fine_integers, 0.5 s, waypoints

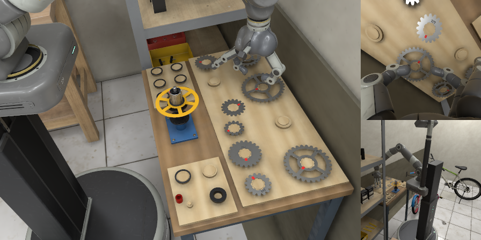R 660 138 878, -1 0 -100, -80 60 1, 46, tips 0 -36 158, 30 124 157, 0 34 160, -30 122 159. Base. Camera 507 -669 1567, -8 68 -73, 99 0 -11
65977,13754,87776,13932,-28013,-69,4621,0,-3596,15771,3034,12430,15699,0,3355,15971,-3034,12238,15911,0,0,0

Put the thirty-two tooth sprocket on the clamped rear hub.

69483,15244,84741,14028,-28099,-4,4632,0,-3614,15778,3034,12404,15731,0,3363,15962,-3034,12507,15653,14,-1,0
